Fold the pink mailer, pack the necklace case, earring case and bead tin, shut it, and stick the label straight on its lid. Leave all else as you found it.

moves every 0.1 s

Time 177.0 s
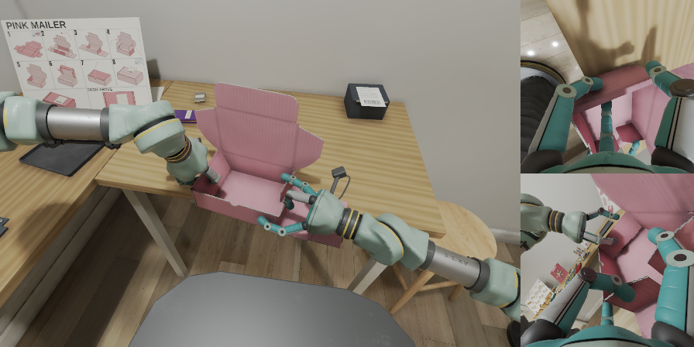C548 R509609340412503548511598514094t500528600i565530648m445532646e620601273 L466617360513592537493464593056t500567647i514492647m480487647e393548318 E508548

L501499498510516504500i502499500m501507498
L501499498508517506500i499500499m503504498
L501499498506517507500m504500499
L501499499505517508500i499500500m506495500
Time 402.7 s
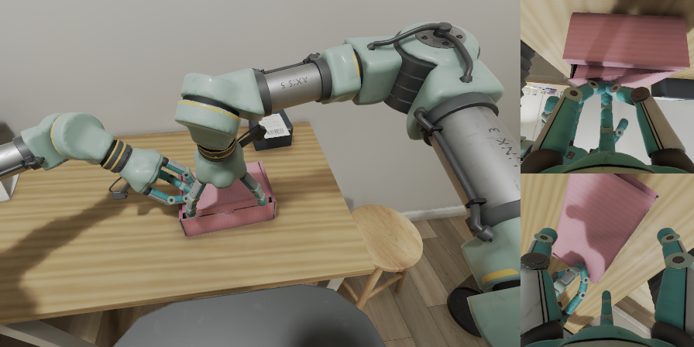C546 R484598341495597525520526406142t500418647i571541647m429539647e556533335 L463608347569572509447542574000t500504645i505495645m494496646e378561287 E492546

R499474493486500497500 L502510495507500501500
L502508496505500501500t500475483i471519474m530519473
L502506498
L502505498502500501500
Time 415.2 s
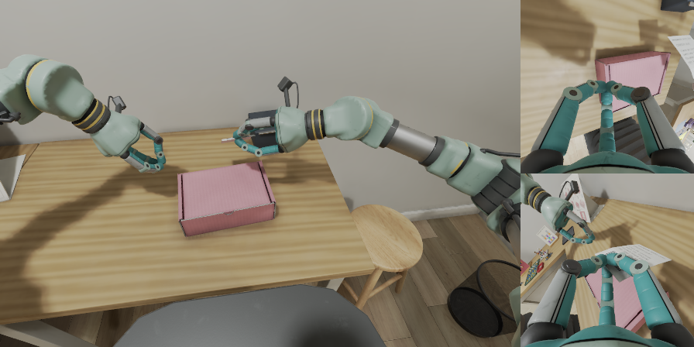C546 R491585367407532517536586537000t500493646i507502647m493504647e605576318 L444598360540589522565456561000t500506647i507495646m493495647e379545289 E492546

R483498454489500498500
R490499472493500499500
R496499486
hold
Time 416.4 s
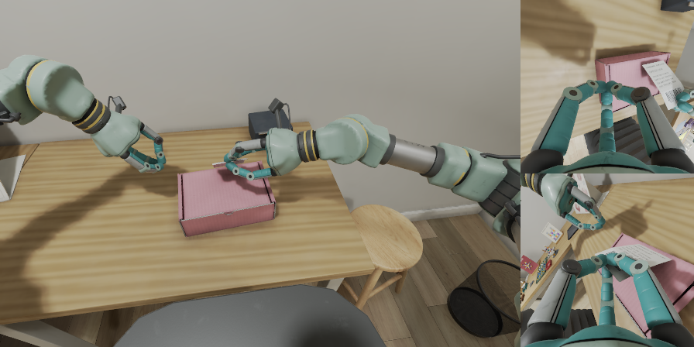C546 R487591353407535513537588528000t500493646i507502647m493504647e606575317 L444598360540589522566456561000t500506647i507495646m493495647e379545289 E492546

R501513497 L502499499
R501511495 L511501500502503501500
R502511491 L524504502505507502500
R503513488 L537507504507511502500
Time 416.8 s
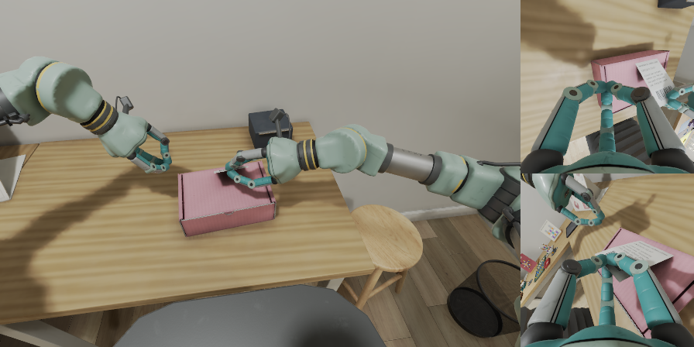C546 R488596352407535513537588528000t500493646i507502647m493504647e607578316 L448599360540589523569455557000t500506647i507495646m493495647e380545291 E492546

R503514487 L544509505508512502500e522504523
R503515488 L546509505508513502500
R502516489 L545509505508513503500
R502517490 L544510505508512502500
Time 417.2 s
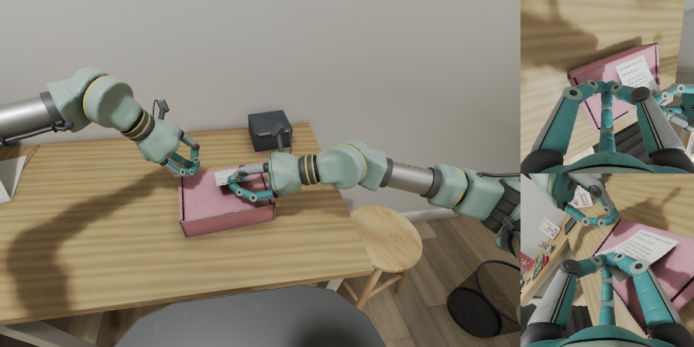C546 R488602348407535513537588528000t500493646i507502647m493504647e608581313 L462603362541588524577452543000t500506647i507495646m493495647e387547298 E492546

R501518491 L542510505507511502500
R501515493 L537511505506509501500
R500512494 L532513505504506501500
R500507496 L524514504
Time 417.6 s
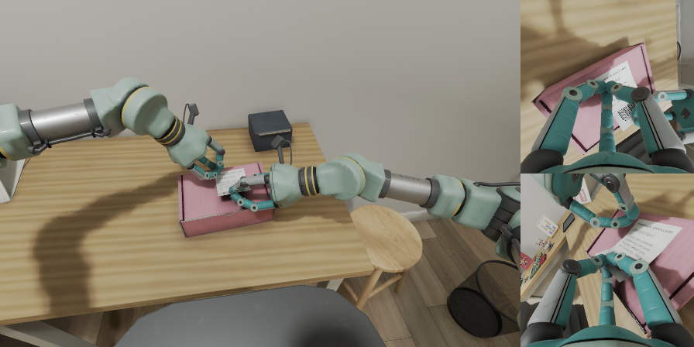C546 R489608346407535513537589528000t500493646i507502647m493504647e608584311 L475607365542587526582451530000t500506647i507495646m493495647e396550305 E492546

L517514502501501500500
L509512501
L504510499m505503497
L501507499
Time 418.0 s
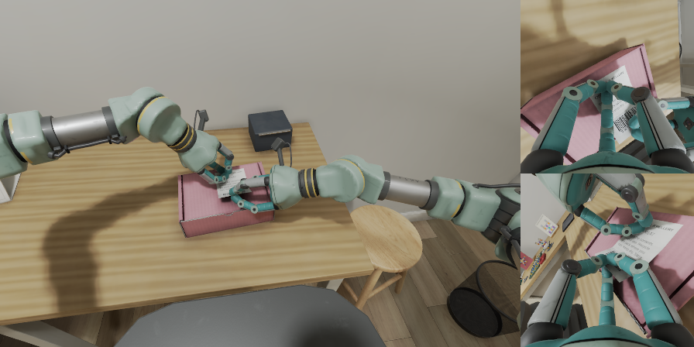C546 R489609346407535513537588528000t500493646i507502647m493504647e608585311 L480612366542587526582451529000t500506647i507495646m493496646e399553307 E492546

hold
Rm508494495 Lm504502498
hold
hold
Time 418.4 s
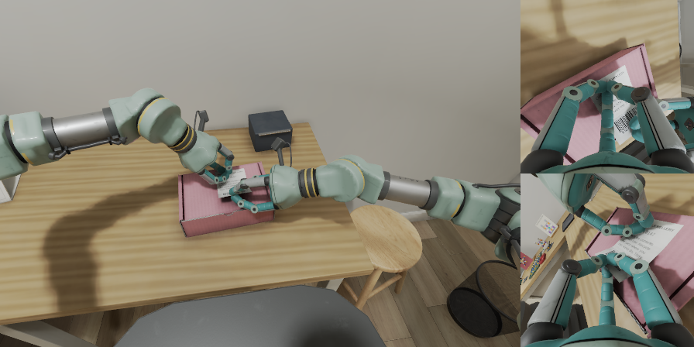C546 R489609346407535513537588528000t500493646i507502647m493504647e608585312 L480612366542587526582451529000t500507647i507496646m493496646e399553308 E492546

Rt500502499i495498498m504497498
Rt500501500i500500501m501500500 Lt500496498
Rt500498500i501501500m499501500 Lm504501499
Rt500497500i502501500m497501500
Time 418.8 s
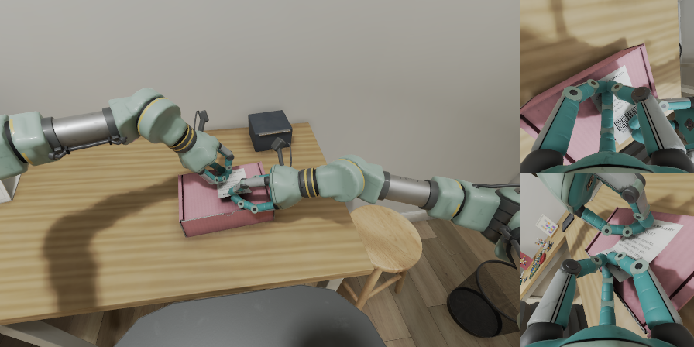C546 R489609346407535513537588528002t500491646i508503648m492505647e608585312 L480612366542587526582451529000t500507647i507496646m493497646e399553308 E492546

Rt500496500i503502499m496502500
Rt500493500i507505499m493504499 Lt500496497
Rm493504499 Lm503500498
Ri504504500m494503499 Lt500497498
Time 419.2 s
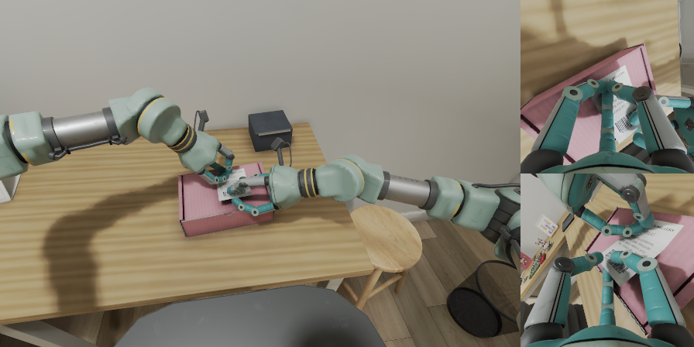C546 R489609346407535513537588528015t500485646i513507647m487509647e608585312 L480612366542587526582451529000t500507646i507496646m493497646e399553308 E492546

hold
Ri500501500m497500500 Lm504500499
Li497501499
Rm497499501
Rm498499501
hold
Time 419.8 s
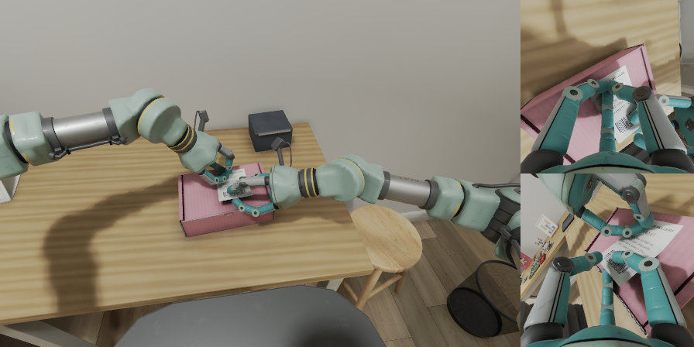C546 R489609346407535513537588528018t500484646i515509647m484510646e608585312 L480612366542587526582451529000t500508646i506496646m493497646e399553308 E492546

Rm498499501
Rm499498500
Rm501499500
Rm502500500
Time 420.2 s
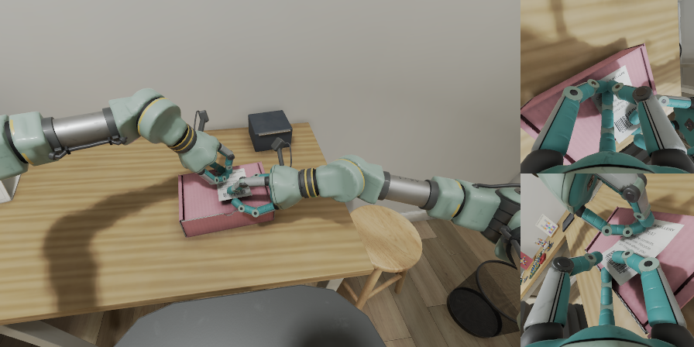C546 R489609346407535513537588528018t500484646i515509647m484508647e608585312 L480612366542587527582451529000t500508646i506496646m493497646e399553308 E492546

R502499496 Lm503499499
R505500491
R511500483 Lt500497498i497500499
R516499478
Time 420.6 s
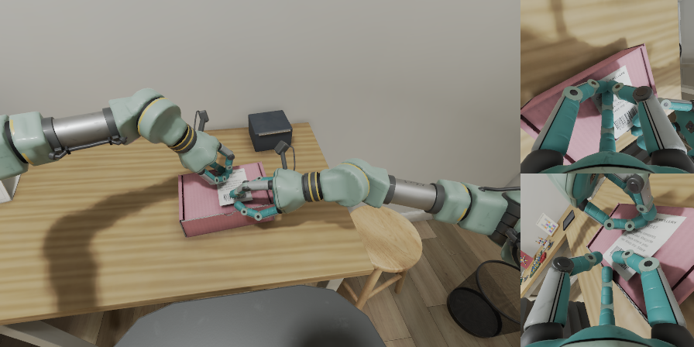C546 R490609344407535513537588528018t500484646i515509647m485508647e610585310 L480612366542587526582451529000t500508646i506496646m493497645e399553308 E492546

R522496474
R526491474
R532484478
R539475484
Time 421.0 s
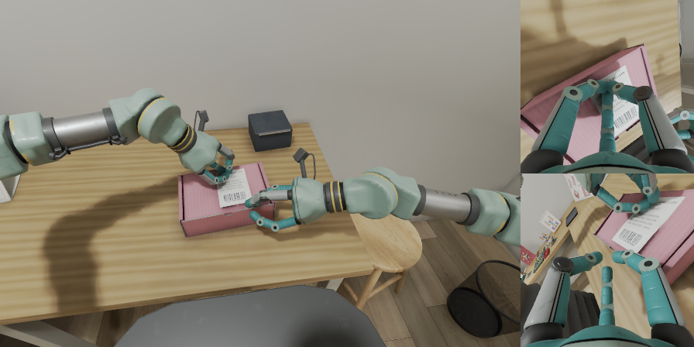C546 R501606335407535513538588528018t500484646i515509647m485508647e619582303 L480612366542587527582451529000t500508646i506496646m493497645e399553308 E492546

R538473490
R530476494
R518484497
R508491499
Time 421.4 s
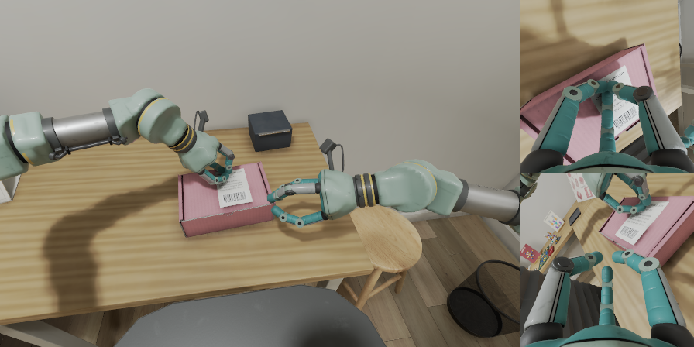C546 R511599333407535513538588528018t500484646i515509647m485508647e628574295 L480612366542587527582451529000t500508646i506496646m493497645e399553308 E492546

hold
hold
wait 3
R499500499
R498500499
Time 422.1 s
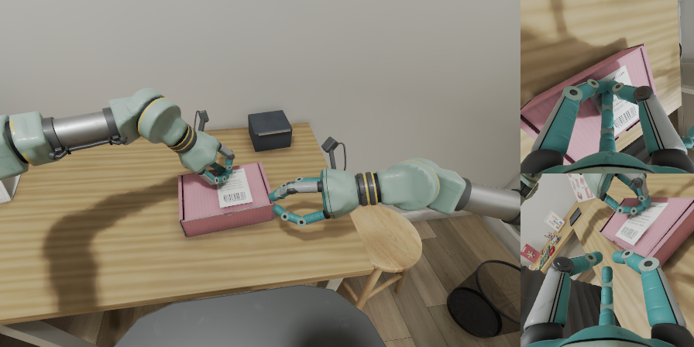C546 R511598333407535513537588528018t500484646i515509647m485508647e629574295 L480612366542587527582451529000t500508646i506496646m493497645e399553308 E492546

hold
hold
hold
L502496492
L503489486
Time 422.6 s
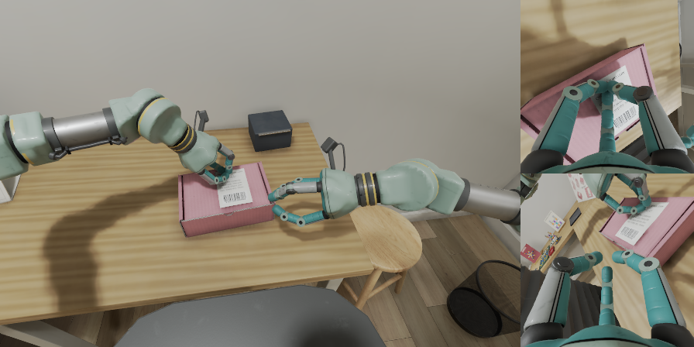C546 R511598333407535513537588528018t500484646i515509647m485508647e629574295 L480612366542587526582451529000t500508646i507496646m493496645e399553308 E492546

L505487477m503500499
L505488473
L504497475t500502501i500500501m500499501
L503503482t500500501i498500501m501499501
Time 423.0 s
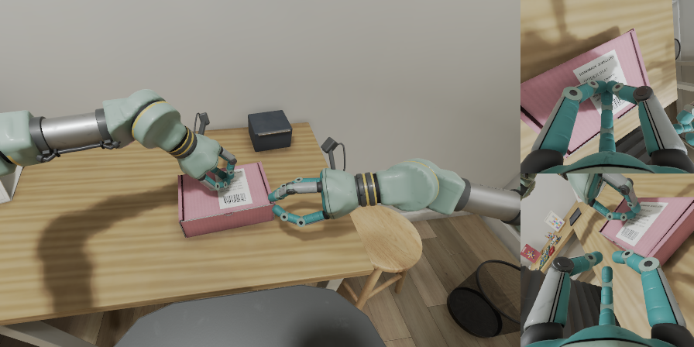C546 R511598333407535513537589528018t500484646i515509647m485508647e629574294 L482609358542587526582451529001t500508646i507495647m493495646e397551306 E492546

L501509490
L501511495t500498497i494503496m505502496
L500509498t500487491i482510486m518510487
L500503497t500479485i472516475m528515476
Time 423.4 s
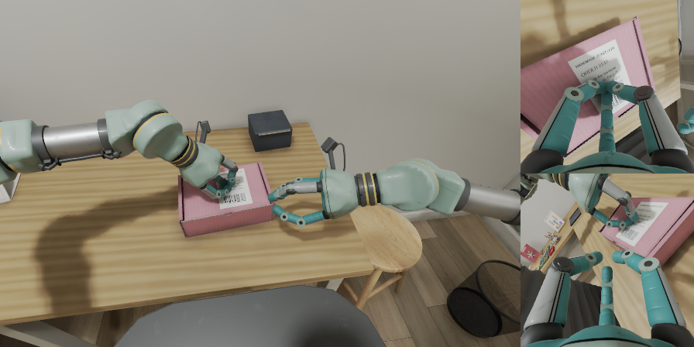C546 R511598333407535513537589528018t500484646i515509647m485508647e629574294 L482612356542587526582451529000t500507645i505496646m494496645e396553306 E492546

L501494492t500484490i478511483m521511484
L502487485t500492495i487507491m513506492
L504485478t500499499i495503497m505501498
L505490474t500501500i499501499m501499499
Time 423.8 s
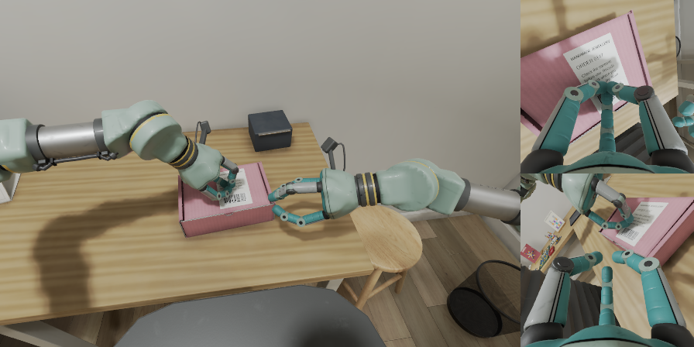C546 R511598333407535513537589528018t500484646i515509647m485508647e629574294 L483610352542587526582451529000t500507645i505496646m494496645e396551305 E492546

L505498477m501500499
L503504483e500500500
L501509490
L500511496
